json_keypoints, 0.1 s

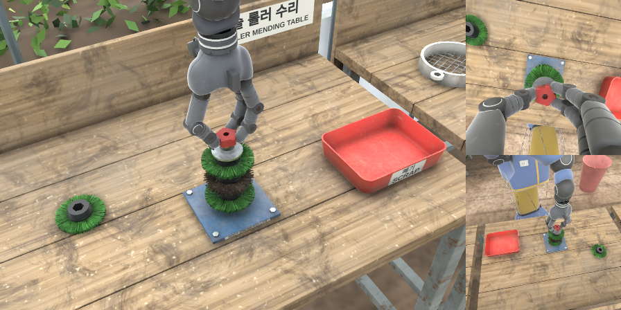R 768 -86 189, 1 -1 -100, -17 -99 1, 23, tips 0 -23 176, 15 21 178, -15 23 177. Base. Camera 245 347 746, 56 -49 -67, -68 -73 -4
{"arm": {"points": [766.9, -85.4, 309.4, 771.4, -65.4, 189.3, 764.1, -107.4, 189.6], "thumb": [0.0, -22.9, 176.2], "index": [15.2, 21.5, 178.0], "middle": [-15.2, 23.1, 177.4]}, "base": [0.0, 0.0, 0.000]}

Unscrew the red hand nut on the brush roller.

{"arm": {"points": [764.1, -83.8, 309.6, 761.5, -70.9, 189.5, 769.0, -97.6, 189.7], "thumb": [0.0, -9.3, 170.9], "index": [15.2, 7.9, 173.6], "middle": [-15.2, 12.0, 174.0]}, "base": [-0.2, -0.1, 0.000]}
